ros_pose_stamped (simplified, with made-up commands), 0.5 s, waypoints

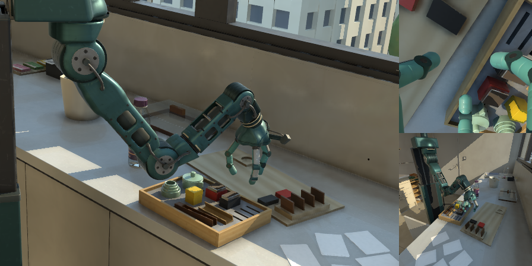R 564 63 969, -1 -1 -100, -94 -34 2, 69, tips 0 -43 153, 37 21 152, -37 21 153. Base. Camera -145 -1353 1663, 34 87 -35, 94 -34 7
pose: {position: {x: 0.5643, y: 0.0630, z: 0.9692}, orientation: {x: 0.818, y: -0.576, z: -0.004, w: 0.007}}
gripper: {position: 0.0687}
thumb: {thumb_x: 0.0000, thumb_y: -0.0430, thumb_z: 0.1529}
index: {index_x: 0.0367, index_y: 0.0212, index_z: 0.1523}
middle: {middle_x: -0.0368, middle_y: 0.0213, middle_z: 0.1525}
base: {forward: 0.0000, left: 0.0000, turn_left: 0.000}

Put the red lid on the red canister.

pose: {position: {x: 0.7116, y: 0.0711, z: 0.9581}, orientation: {x: 0.802, y: -0.597, z: -0.001, w: 0.001}}
gripper: {position: 0.0696}
thumb: {thumb_x: 0.0000, thumb_y: -0.0433, thumb_z: 0.1528}
index: {index_x: 0.0373, index_y: 0.0213, index_z: 0.1523}
middle: {middle_x: -0.0375, middle_y: 0.0214, middle_z: 0.1524}
